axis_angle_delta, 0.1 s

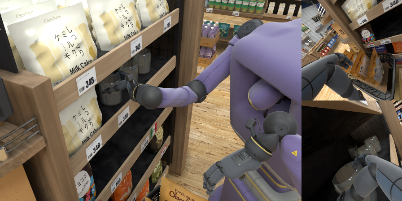R 670 -272 331, 82 -50 -29, -51 -86 3, 77, tips 17 -7 105, 26 86 107, 7 86 107. L 466 189 255, 0 0 -100, -100 0 0, 83, tips 17 11 104, 26 -92 107, 7 -92 107. Camera 799 542 808, -27 -78 -56, -95 32 1

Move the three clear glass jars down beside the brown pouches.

right position: 0.0 0.0 0.0; gripper: 6.2; thumb: 0.0 -0.2 -0.1; index: 0.0 -1.0 0.0; middle: 0.0 -0.5 0.0
left position: 0.0 0.0 0.0
